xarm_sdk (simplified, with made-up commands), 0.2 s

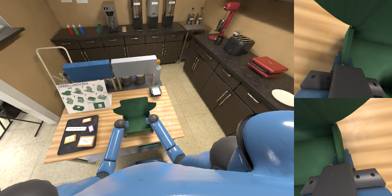R 482 -120 34, 37 -1 -93, -1 -100 0, 13. L 485 120 34, 37 0 -93, 0 -100 0, 13. Base. Camera 101 -13 896, 60 -12 -79, -19 -98 0
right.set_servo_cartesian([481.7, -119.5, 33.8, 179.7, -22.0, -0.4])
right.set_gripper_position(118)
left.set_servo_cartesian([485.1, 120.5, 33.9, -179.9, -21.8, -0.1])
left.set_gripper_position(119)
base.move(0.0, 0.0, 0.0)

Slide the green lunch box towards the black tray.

right.set_servo_cartesian([483.0, -119.2, 33.1, 179.9, -21.9, -0.4])
right.set_gripper_position(51)
left.set_servo_cartesian([486.8, 119.1, 33.2, -180.0, -21.7, 0.1])
left.set_gripper_position(53)
